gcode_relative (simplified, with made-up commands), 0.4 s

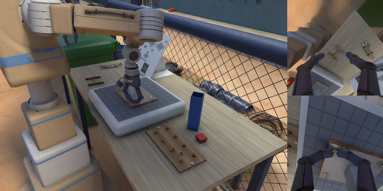R 328 -253 81, 0 0 -100, -14 99 0, 7, tips 0 -12 130, 0 12 131. L 293 311 251, 0 -1 -100, 84 55 0, 57, tips 0 37 146, 0 -36 146. Base. Camera -156 -947 599, 54 68 -50, 78 -62 -1

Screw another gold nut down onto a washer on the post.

T1 G91 G1 X0.0 Y0.3 Z0.1 A0.0 B0.0 C-11.4 S9.7
T1 M100 (thumb) 0.0 -5.7 2.2
T1 M100 (index) 0.0 10.5 4.4
